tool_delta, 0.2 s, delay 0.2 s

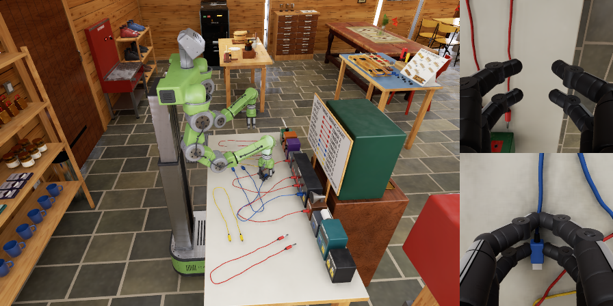R 188 1100 1300, -1 100 -2, -94 0 34, 0, tips 19 -1 147, 18 7 148, -18 13 145, -18 -12 146. L 127 1015 1783, 0 100 0, -5 0 100, 30, tips 18 23 147, 18 -23 147, -18 -23 147, -18 23 147. Base. Camera 1918, -1 57 82, 100 3 0

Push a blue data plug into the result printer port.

R526486429500500511500t499538468i500448451m500452462r500548459 L500500500500500500501t500500501i500500500m500500500r500500500 B500500500
